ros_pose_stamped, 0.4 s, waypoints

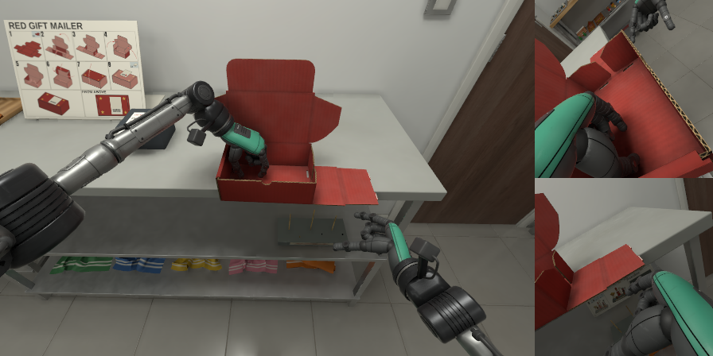R 440 -183 863, 55 70 -46, 79 -62 0, 63, tips 15 -7 125, 15 98 125, 6 44 75, -10 40 67, -21 39 59. L 588 42 897, 1 0 -100, 2 100 0, 20, tips 15 -22 124, 15 -72 125, 6 -43 75, -10 -40 66, -21 -39 60. Base. Head 0 38. Camera 126 0 1323, 72 0 -69, 0 -100 0
right_pose: {position: {x: 0.4403, y: -0.1827, z: 0.8632}, orientation: {x: -0.768, y: -0.375, z: -0.467, w: 0.226}}
right_gripper: {position: 0.0629}
right_thumb: {thumb_x: 0.0151, thumb_y: -0.0070, thumb_z: 0.1245}
right_index: {index_x: 0.0149, index_y: 0.0979, index_z: 0.1253}
right_middle: {middle_x: 0.0062, middle_y: 0.0439, middle_z: 0.0745}
right_ring: {ring_x: -0.0098, ring_y: 0.0397, ring_z: 0.0665}
right_little: {little_x: -0.0211, little_y: 0.0389, little_z: 0.0594}
left_pose: {position: {x: 0.5877, y: 0.0423, z: 0.8973}, orientation: {x: 0.009, y: 1.000, z: 0.001, w: 0.004}}
left_gripper: {position: 0.0201}
left_thumb: {thumb_x: 0.0153, thumb_y: -0.0224, thumb_z: 0.1242}
left_index: {index_x: 0.0148, index_y: -0.0718, index_z: 0.1249}
left_middle: {middle_x: 0.0064, middle_y: -0.0431, middle_z: 0.0746}
left_ring: {ring_x: -0.0097, ring_y: -0.0402, ring_z: 0.0660}
left_little: {little_x: -0.0209, little_y: -0.0389, little_z: 0.0597}
base: {forward: 0.0000, left: 0.0000, turn_left: 0.000}
head: {pan: 0.000, tilt: 0.665}

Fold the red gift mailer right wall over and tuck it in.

right_pose: {position: {x: 0.4771, y: -0.1886, z: 0.8717}, orientation: {x: -0.769, y: -0.375, z: -0.465, w: 0.226}}
right_gripper: {position: 0.0573}
right_thumb: {thumb_x: 0.0151, thumb_y: -0.0040, thumb_z: 0.1245}
right_index: {index_x: 0.0149, index_y: 0.0929, index_z: 0.1253}
right_middle: {middle_x: 0.0064, middle_y: 0.0435, middle_z: 0.0750}
right_ring: {ring_x: -0.0099, ring_y: 0.0398, ring_z: 0.0668}
right_little: {little_x: -0.0210, little_y: 0.0388, little_z: 0.0594}
left_pose: {position: {x: 0.5877, y: 0.0441, z: 0.8802}, orientation: {x: 0.010, y: 1.000, z: 0.009, w: -0.001}}
left_gripper: {position: 0.0174}
left_thumb: {thumb_x: 0.0143, thumb_y: -0.0264, thumb_z: 0.1242}
left_index: {index_x: 0.0148, index_y: -0.0738, index_z: 0.1268}
left_middle: {middle_x: 0.0063, middle_y: -0.0432, middle_z: 0.0747}
left_little: {little_x: -0.0207, little_y: -0.0388, little_z: 0.0597}
base: {forward: -0.0001, left: 0.0002, turn_left: 0.000}
